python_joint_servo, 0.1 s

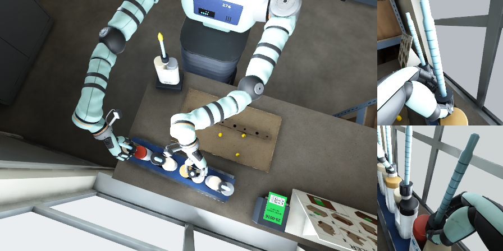R joints 86 36 -45 37 118 -78 19, 706 -143 244, -18 43 -88, 92 39 0, 25, tips 13 19 105, 18 57 106, 3 57 105. L joints 85 15 -42 51 50 -119 166, 721 100 241, 56 -11 -82, -19 -98 0, 25, tips 13 -21 104, 17 -58 105, 3 -58 104. Torso joints 229. Base. Camera 721 90 1061, -20 -7 -98, -31 95 0
right.servo_j([1.498, 0.633, -0.780, 0.653, 2.062, -1.353, 0.332])
right.gripper.move(0.025)
right.move_thumb(0.013, 0.019, 0.105)
right.move_index(0.018, 0.057, 0.106)
right.move_middle(0.003, 0.057, 0.105)
left.servo_j([1.490, 0.260, -0.730, 0.898, 0.876, -2.084, 2.905])
left.gripper.move(0.025)
left.move_thumb(0.013, -0.021, 0.104)
left.move_index(0.017, -0.058, 0.105)
left.move_middle(0.003, -0.058, 0.104)
torso.move(0.229)
base.move(0.000, 0.000, 0.000)

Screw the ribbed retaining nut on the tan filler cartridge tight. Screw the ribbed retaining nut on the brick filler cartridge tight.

right.servo_j([1.447, 0.793, -0.937, 1.043, 1.797, -1.119, 0.845])
right.gripper.move(0.009)
right.move_thumb(0.015, 0.039, 0.099)
right.move_index(0.017, 0.043, 0.102)
right.move_middle(0.003, 0.052, 0.103)
left.servo_j([1.410, 0.395, -0.745, 1.123, 0.898, -1.928, 2.667])
left.gripper.move(0.009)
left.move_thumb(0.015, -0.038, 0.099)
left.move_index(0.017, -0.048, 0.102)
left.move_middle(0.003, -0.054, 0.103)
